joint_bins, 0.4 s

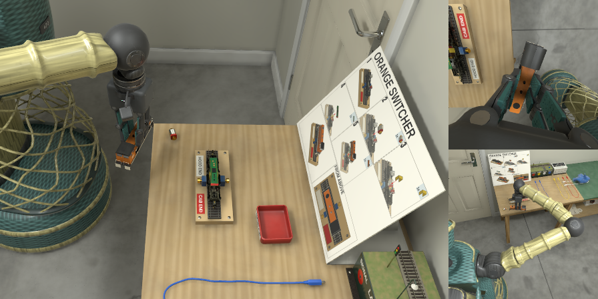R joints 149 65 39 119 111 84 -42, 592 -383 944, -1 0 -100, -100 8 1, 22. Torso joints 475. Camera 871 -1079 1715, -7 67 -74, 98 18 7

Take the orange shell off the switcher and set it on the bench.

100 110 134 86 130 117 54 3 128
